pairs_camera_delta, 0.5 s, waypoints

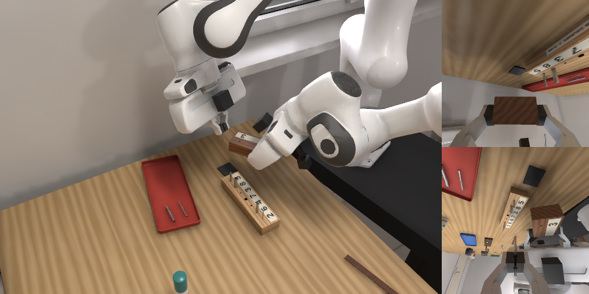R 1 -45 927, 37 87 33, 65 -50 58, 2. L 93 0 981, -52 43 73, -46 58 -67, 50. Camera 1554, 0 -75 -66

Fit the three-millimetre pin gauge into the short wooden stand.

R: position x=+25 y=+2 z=-6 rotation rx=-0.1 ry=-7.8 rz=-7.1 grip=-2 | L: position x=-6 y=+19 z=-36 rotation rx=+0.0 ry=+1.6 rz=+1.3 grip=-10
